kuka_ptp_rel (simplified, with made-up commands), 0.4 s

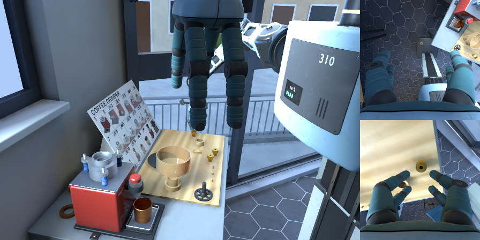R joints 60 100 -115 73 -61 47 -93, 169 -653 65, -8 8 -99, -63 -77 -1, 36, tips 18 -27 131, 19 26 131, -19 26 131, -19 -27 131. L joints 142 43 -109 107 -50 97 -30, 383 150 506, 0 0 -100, 0 -100 0, 112, tips 19 66 131, 19 -66 131, -19 -66 131, -19 66 131. Torso joints 785. Base. Camera 460 435 605, -17 -89 -42, -98 17 3

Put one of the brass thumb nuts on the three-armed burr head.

R: PTP_REL {A1 -0.15, A2 -0.46, A3 -0.48, A4 -0.72, A5 1.00, A6 -0.28, A7 -0.80}
R: GRIP(36.5)
L: PTP_REL {A1 0.05, A2 -0.02, A3 0.03, A4 0.05, A5 0.04, A6 0.00, A7 0.08}
